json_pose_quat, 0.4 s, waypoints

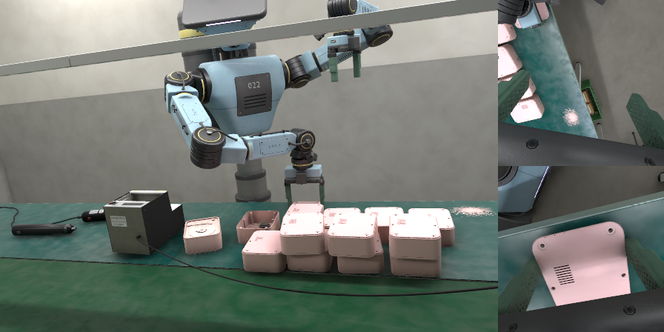R 331 23 12, 0 0 -100, 71 70 0, 94. L 354 198 395, 0 0 -100, -25 97 0, 110. Camera 1369 -677 475, -87 43 -25, 47 88 -11
{"right": {"position": [0.331, 0.023, 0.012], "rotation": [0.000, -0.386, -0.922, 0.001], "gripper": 0.094}, "left": {"position": [0.354, 0.198, 0.395], "rotation": [0.000, 0.125, -0.992, -0.001], "gripper": 0.110}}

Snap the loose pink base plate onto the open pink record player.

{"right": {"position": [0.331, 0.021, 0.075], "rotation": [0.000, -0.378, -0.926, 0.000], "gripper": 0.084}}
